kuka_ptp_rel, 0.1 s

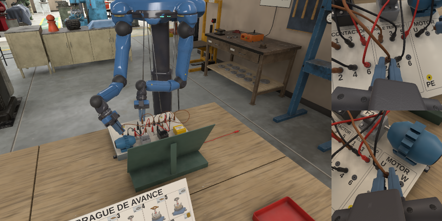R joints 2 23 76 38 -91 -77, 601 -98 102, 12 61 -78, 98 -19 0, 10. L joints -47 1 106 -33 -86 57, 459 -11 102, 60 15 -79, 24 -97 0, 10. Torso joints 781. Base. Camera 1541 363 846, -84 -17 -51, -19 98 -2

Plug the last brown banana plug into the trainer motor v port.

R: PTP_REL {A1 0.02, A2 0.02, A3 -0.82, A4 0.01, A5 0.63, A6 -0.52}
R: GRIP(1.1)
L: PTP_REL {A1 -0.02, A2 -0.11, A3 -0.62, A4 -0.06, A5 0.61, A6 0.41}
L: GRIP(0.0)
